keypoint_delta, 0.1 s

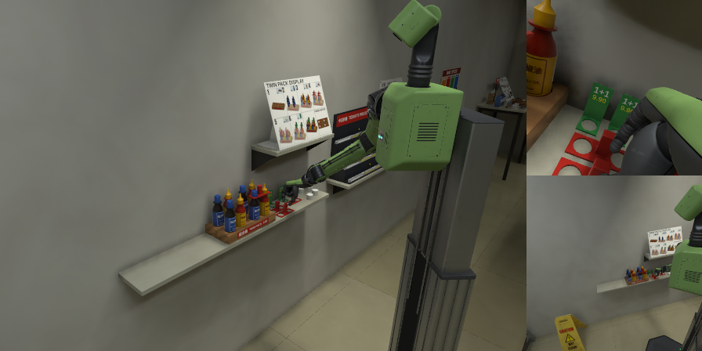R 127 780 1698, -28 96 -5, -67 -16 72, 15, tips 15 26 124, 15 68 125, 7 43 74, -10 40 66. Base. Camera 844, 1 36 93, 100 -2 0

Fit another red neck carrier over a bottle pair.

R499503500497500504503501497t500502500i500497500m500500500r500500499 B500500500
